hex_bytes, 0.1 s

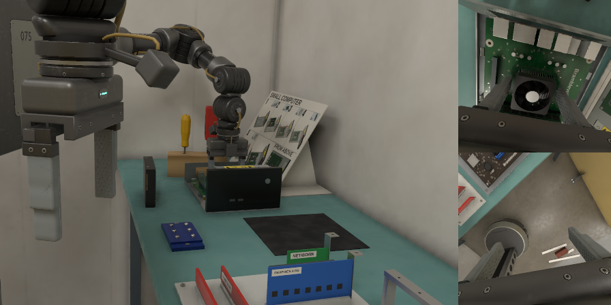R -136 152 435, 0 100 0, -15 0 -99, 110. L 7 374 1336, 0 100 0, 96 0 29, 76. Base. Camera 411, 1 21 98, 100 -4 0

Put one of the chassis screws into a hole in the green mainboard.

80080080080080080000080180079E8008008004FB800800800
